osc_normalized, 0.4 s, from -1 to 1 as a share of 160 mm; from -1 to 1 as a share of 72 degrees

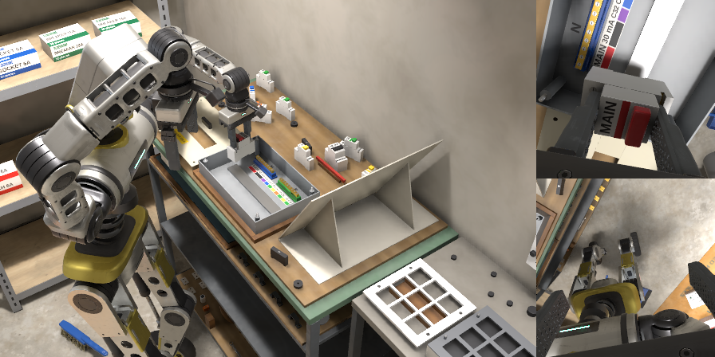R 297 -167 533, 0 0 -100, 0 -100 0, 110. L 268 359 144, 0 1 -100, -60 -80 -1, 44. Base. Camera 664 -1083 1281, -16 74 -66, 98 19 -3

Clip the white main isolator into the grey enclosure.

[0.000, 0.000, 0.000, 0.000, 0.000, 0.000, -1.00, -0.037, -0.084, -0.285, 0.000, 0.003, -0.098, 0.38, 0.000, 0.000, 0.000]
